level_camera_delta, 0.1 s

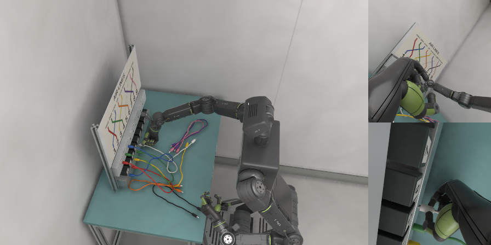R -276 1704 1233, -56 51 -65, 15 84 52, 2, tips 16 33 106, 19 56 108, 7 45 62, -10 44 56, -22 42 51. L 109 1496 809, 10 -9 99, 87 49 -5, 17, tips 17 -25 106, 17 -69 108, 6 -44 75, -10 -40 66, -21 -39 59. Base. Camera 1746, -1 77 64, 100 2 0

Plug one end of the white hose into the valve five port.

R492497502514500497498t504520487i506475479m500500500r500500500l500500500 L499500500500500500501t500500500i500500500m500500500l500500499 B500500500
